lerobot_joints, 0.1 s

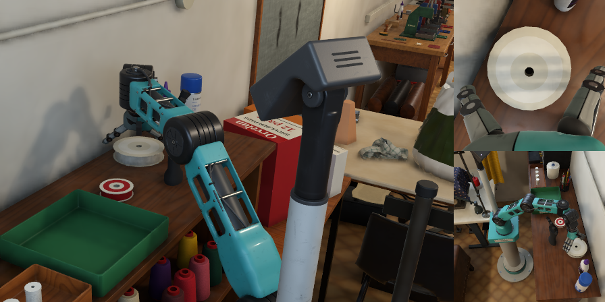R joints 25 39 50 36 68 85, 552 -353 45, 19 -34 -92, -83 -56 3, 106, tips 0 -87 105, 19 88 107, 0 84 110, -19 84 109. Camera -227 869 669, 36 -84 -40, -90 -42 7
{"j1.pos": 24.8, "j2.pos": 39.0, "j3.pos": 50.4, "j4.pos": 36.2, "j5.pos": 67.5, "j6.pos": 84.6, "grip.pos": 100, "thumb_x.pos": 0.0, "thumb_y.pos": -86.8, "thumb_z.pos": 105.5, "index_x.pos": 19.3, "index_y.pos": 87.7, "index_z.pos": 107.1, "middle_x.pos": 0.0, "middle_y.pos": 83.9, "middle_z.pos": 109.8, "ring_x.pos": -19.3, "ring_y.pos": 84.4, "ring_z.pos": 109.3}

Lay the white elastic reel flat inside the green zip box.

{"j1.pos": 24.9, "j2.pos": 39.7, "j3.pos": 49.9, "j4.pos": 36.3, "j5.pos": 67.4, "j6.pos": 84.9, "grip.pos": 100, "thumb_x.pos": 0.0, "thumb_y.pos": -86.4, "thumb_z.pos": 105.1, "index_x.pos": 19.3, "index_y.pos": 89.3, "index_z.pos": 105.3, "middle_x.pos": 0.0, "middle_y.pos": 85.2, "middle_z.pos": 108.1, "ring_x.pos": -19.3, "ring_y.pos": 85.9, "ring_z.pos": 107.7}
